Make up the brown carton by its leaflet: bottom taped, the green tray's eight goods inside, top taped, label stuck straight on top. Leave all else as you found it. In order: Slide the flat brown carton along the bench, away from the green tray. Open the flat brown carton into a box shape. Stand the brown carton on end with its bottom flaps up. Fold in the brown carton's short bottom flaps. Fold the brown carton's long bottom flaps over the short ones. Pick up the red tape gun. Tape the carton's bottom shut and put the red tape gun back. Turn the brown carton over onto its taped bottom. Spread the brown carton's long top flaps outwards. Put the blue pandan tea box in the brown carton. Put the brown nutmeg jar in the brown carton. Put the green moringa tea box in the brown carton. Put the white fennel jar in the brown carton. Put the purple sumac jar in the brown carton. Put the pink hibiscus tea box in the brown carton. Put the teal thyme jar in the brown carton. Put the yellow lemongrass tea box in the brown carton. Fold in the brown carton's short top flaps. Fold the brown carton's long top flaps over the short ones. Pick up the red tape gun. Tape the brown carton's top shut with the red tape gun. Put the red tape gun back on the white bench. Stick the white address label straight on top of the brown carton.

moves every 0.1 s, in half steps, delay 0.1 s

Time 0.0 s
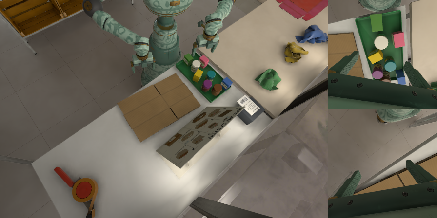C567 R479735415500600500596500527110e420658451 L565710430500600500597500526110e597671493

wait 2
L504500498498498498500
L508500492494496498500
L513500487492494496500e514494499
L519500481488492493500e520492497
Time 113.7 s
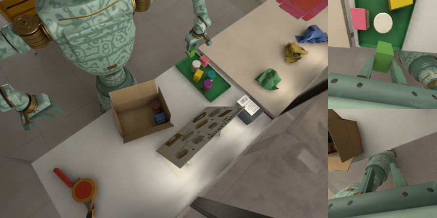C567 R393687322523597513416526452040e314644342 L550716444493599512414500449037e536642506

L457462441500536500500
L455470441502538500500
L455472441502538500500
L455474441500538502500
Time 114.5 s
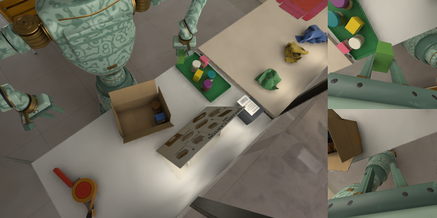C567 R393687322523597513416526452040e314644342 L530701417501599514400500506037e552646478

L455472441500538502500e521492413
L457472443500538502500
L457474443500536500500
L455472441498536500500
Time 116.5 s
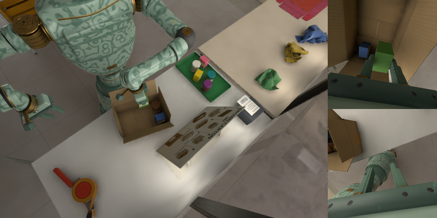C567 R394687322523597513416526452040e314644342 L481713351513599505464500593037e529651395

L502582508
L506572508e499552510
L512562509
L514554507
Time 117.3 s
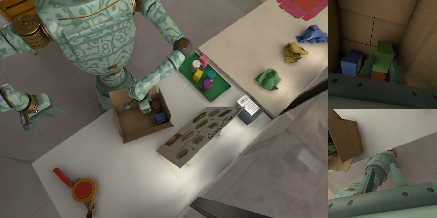C567 R393687322523596513416526452040e314644342 L484738354513599505464500593037e529666399

L500512502
hold
hold
hold
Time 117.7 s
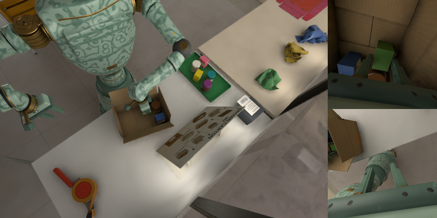C567 R393687322523596513416526452040e314644342 L484741354513599505464500593046e528668399

hold
hold
L500482500
L500464500
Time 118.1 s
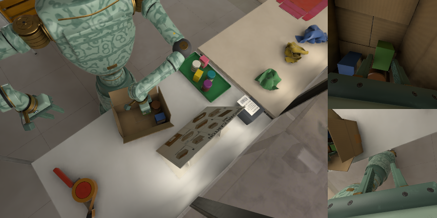C567 R393687322523596513416526452040e314644342 L484739354513599505464500593046e528667399

L498440498
L494418496
L492404494
L492398494e503444490
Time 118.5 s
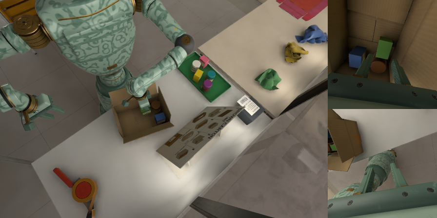C567 R393687322523596513416526452040e314644342 L483723352513599505464500593046e530656397

L496398498
L506404506502496500509
L532430532500488500500
L557460557500480502511
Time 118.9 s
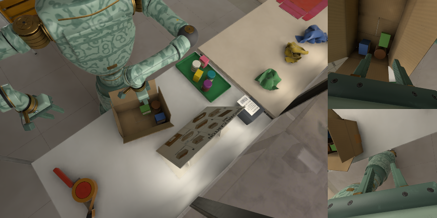C567 R393687322523596513416526452040e314644342 L484704353513599505462500592055e531647397

L570484570500476502500
L574498574500474502507
L572504576500474500500
L572506576502474500503e549512595
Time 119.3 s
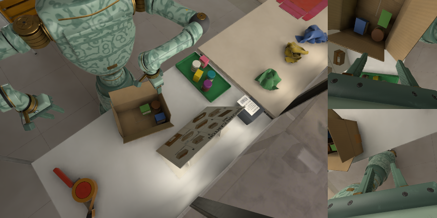C567 R394687322523596513416526452040e314644342 L499701368511599506446501584070e544644413

L574512576502476500500
L574518574500476500500
L574524574500476500500
L572526574500476500500
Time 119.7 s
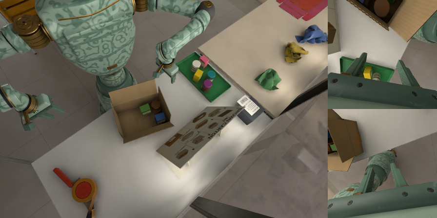C567 R393687322523596513416526452040e314644342 L517704387509599508430500571073e555647441

L570526572500476500500
L570526572500476500500
L572526570500476500500
L572526570500476500500
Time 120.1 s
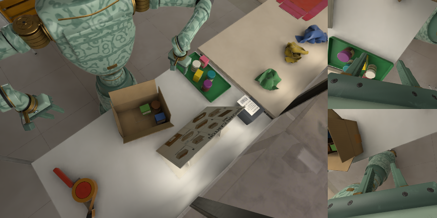C567 R393687322523596513416526452040e314644342 L532710402506599509418500557073e555648465

L570526572500478500500
L570526572498478500500
L570526570498476500500
L570526570500476500500
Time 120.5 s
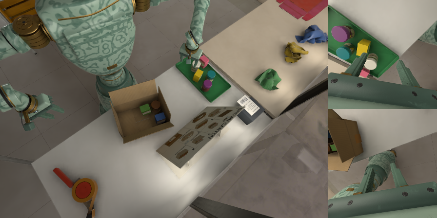C567 R393687322523596513416526452040e314644342 L548716418504600508409500542073e550647484

L568526568500478500500
L562524564500480500500
L547518551500484500500
L532510532500490500500
